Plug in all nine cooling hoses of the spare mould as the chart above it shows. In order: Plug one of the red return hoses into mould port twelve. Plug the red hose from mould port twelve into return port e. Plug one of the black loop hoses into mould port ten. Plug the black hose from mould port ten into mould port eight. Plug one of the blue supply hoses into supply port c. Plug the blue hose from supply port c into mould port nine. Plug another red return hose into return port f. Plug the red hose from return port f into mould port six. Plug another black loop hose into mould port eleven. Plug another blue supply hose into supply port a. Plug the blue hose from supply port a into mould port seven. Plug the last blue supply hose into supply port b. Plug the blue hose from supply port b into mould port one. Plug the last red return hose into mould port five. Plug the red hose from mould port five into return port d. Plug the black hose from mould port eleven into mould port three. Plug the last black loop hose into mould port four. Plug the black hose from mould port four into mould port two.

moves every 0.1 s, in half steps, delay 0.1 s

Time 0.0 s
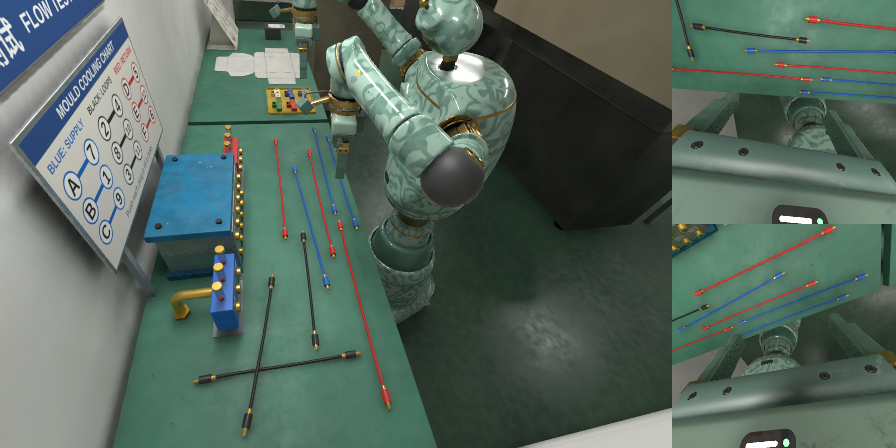C548 R485601501500600500497500600110e526560558 L513612398500600500496500600110e553573340

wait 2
L499500503501500502500
L496502505502502503500
L493504507505502504500
R503498501 L489504509506504506500e503500498
L485504514508504509500e503500498
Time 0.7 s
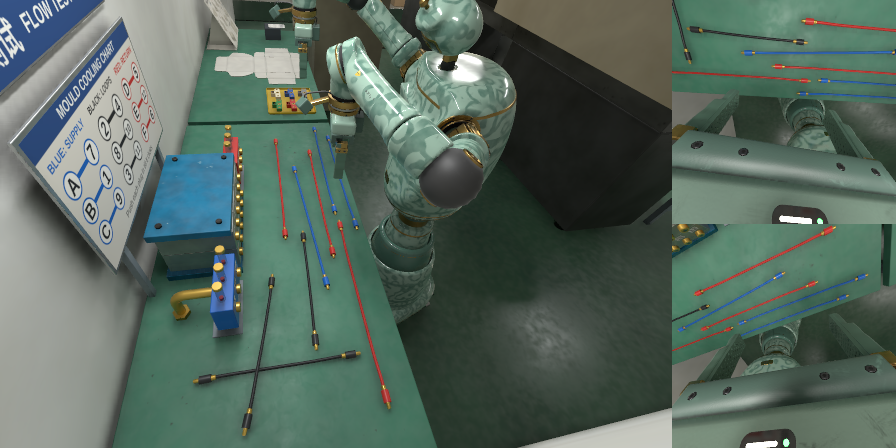C548 R485601501500600500497500600110e525560558 L512613399498600502497498600110e552574340

L480504517509506511500e502504496
L477506519511508514500e502506496
L470506521513510518500e504508495
L465504527515512521500e503510493
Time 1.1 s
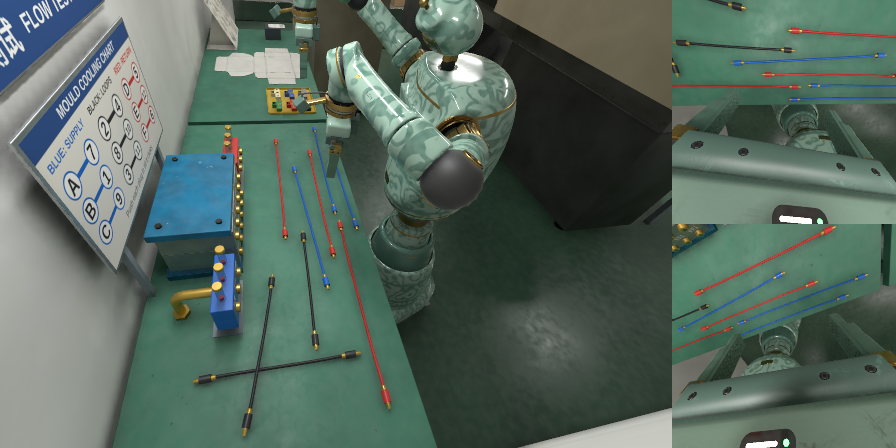C548 R485601501500600500497500600110e526560558 L507614402491599508501492600110e553574340

L460500527515514524500e501510494
L455496530516518530500e505512492
L450494533517520534500e506512491
L446488534515522540500e505514492
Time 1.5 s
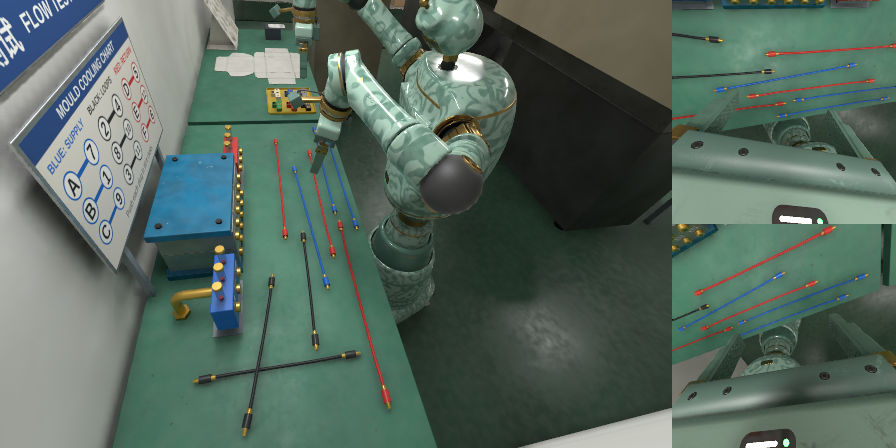C548 R485601501500600500497500600110e526559558 L499614408476595520514483597110e553576339

L442480536514526545500e505514492
L442472539513530551500e505514492
L443462540511534556500e506514491
L448452542510536562500e506518491
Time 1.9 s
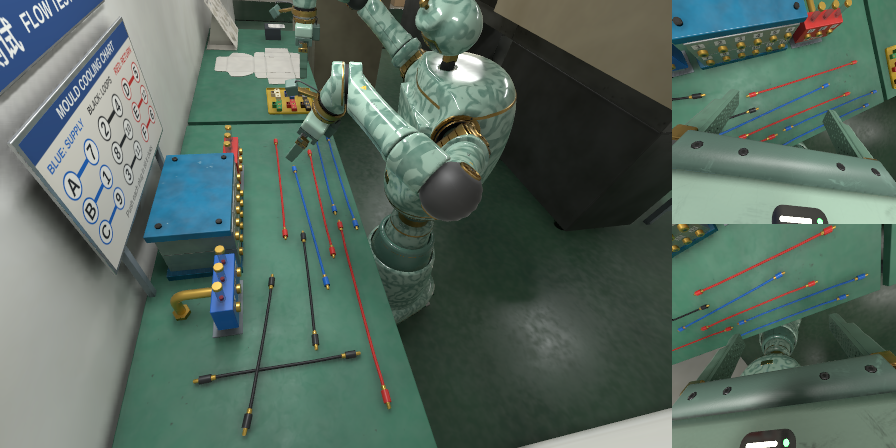C548 R485601501500600500497500600110e526559558 L487611415454581536538482591110e553578337

L455444542506538567500e508518490
L464434544503540573500e510516489
L476426545500544580500e510518489
L494422546498544584500e510518489
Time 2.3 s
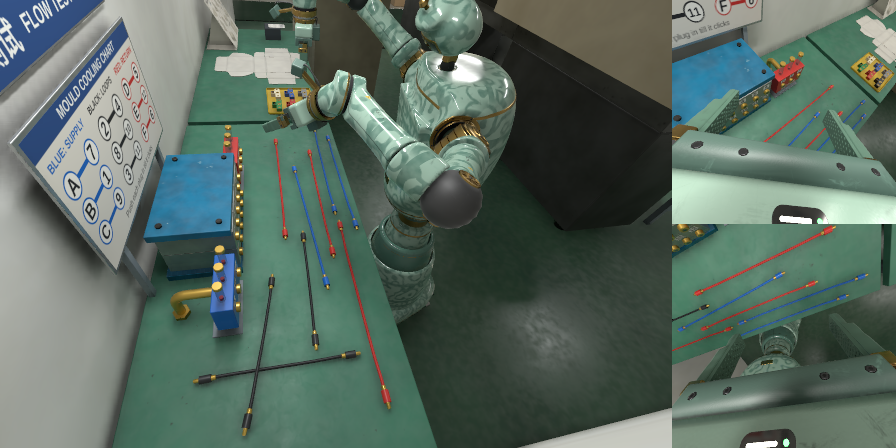C548 R485601501500600500497500600110e526560558 L477600424435553554565503576110e554581336

L512420546496544588500e509516492
L532420548493546594500e507518493
L554426544491546595500
L576434542490548598500
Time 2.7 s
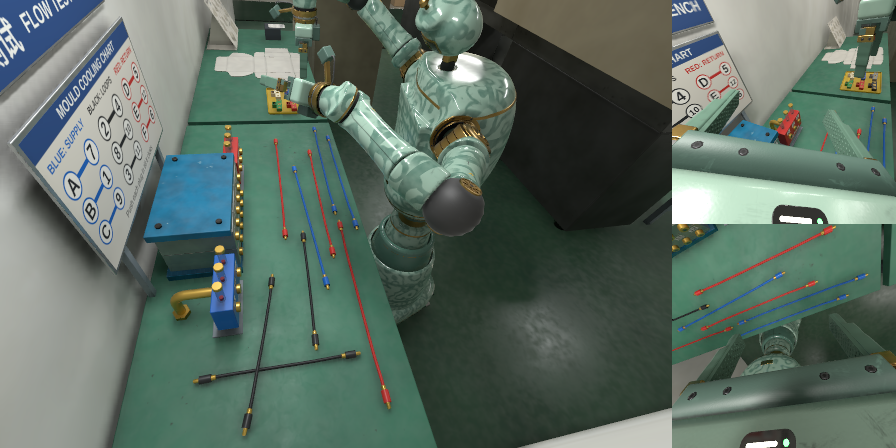C548 R485601501500600500497500600110e526560558 L478584434435514575570550552110e556584335

L595446540490548601500
L613462538491550602500
R500500500 L627482534491552602500
L635504532487556597500
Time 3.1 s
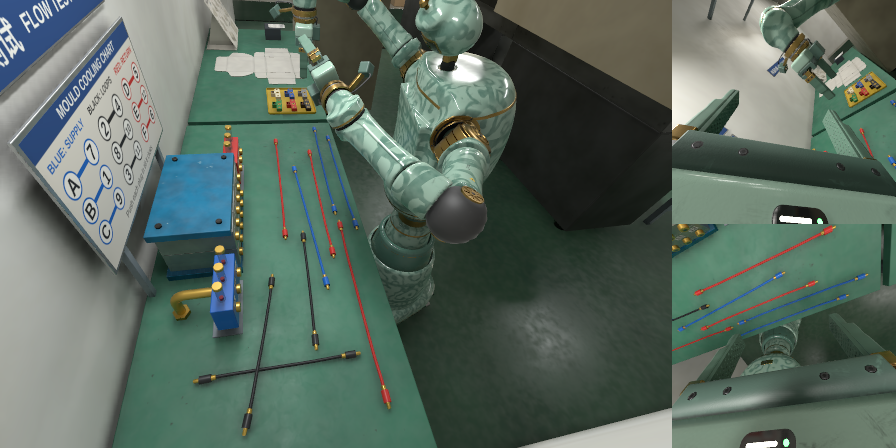C548 R485601501500600500497500600110e526560558 L497573443466484593531591527110e557587333

L633528525483558590500
L626550521479560584500
L611568511474560575500
L596584499469560568500
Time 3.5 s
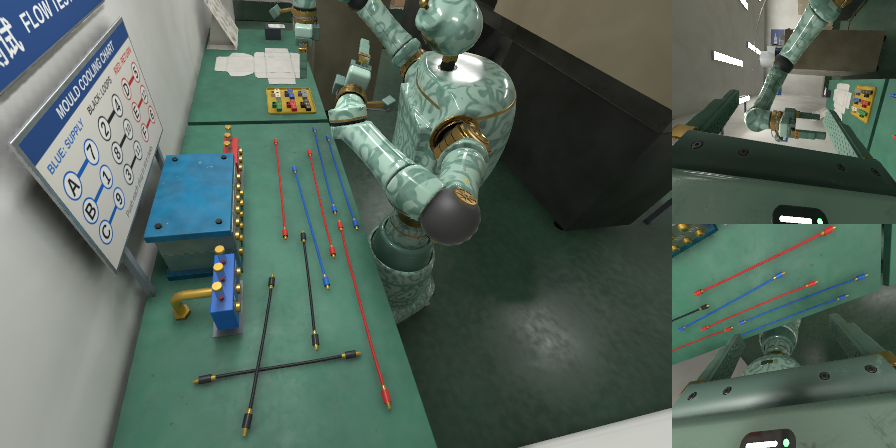C548 R485601500500600500497500600110e526560558 L524578448516489598474596514110e555588334

L578594485464558563500
L560600472459556559500
L540600461454554555500
L520598450452552551500
